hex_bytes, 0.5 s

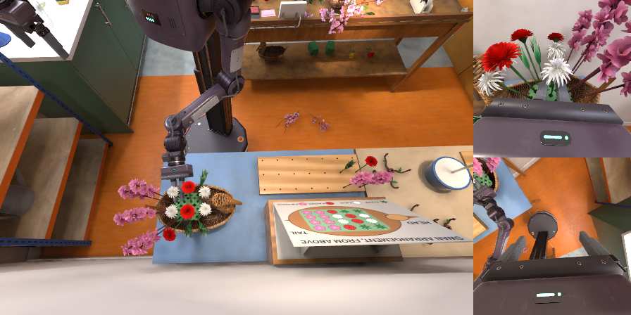R -531 424 505, 0 100 0, -92 0 39, 110. L -231 802 169, 10 26 -96, -98 21 -4, 15. Base. Camera 960, -2 92 38, 100 2 0

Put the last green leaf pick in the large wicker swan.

7F88047FE8008008000006EB7064B586778578DC72800800800
